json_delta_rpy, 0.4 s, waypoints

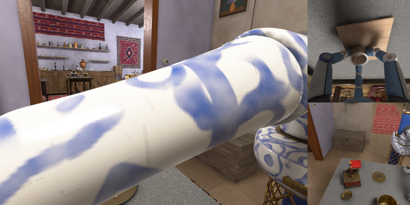R 759 16 821, 19 2 -98, 48 87 11, 41, tips 0 -28 146, 25 15 146, -25 14 146. Base. Camera 649 123 1140, -52 -83 -22, -85 53 4

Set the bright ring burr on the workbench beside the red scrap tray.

{"arm": {"position": {"x": -30.8, "y": -1.3, "z": 42.4}, "rotation": {"roll": 0.1, "pitch": -0.5, "yaw": 0.0}, "grip": 0.19, "thumb": {"thumb_x": 0.0, "thumb_y": 15.9, "thumb_z": -6.3}, "index": {"index_x": -20.2, "index_y": -12.5, "index_z": -9.5}, "middle": {"middle_x": 20.0, "middle_y": -11.4, "middle_z": -9.3}}, "base": {"forward": 0.7, "left": 0.9, "turn_left": 0.0}}
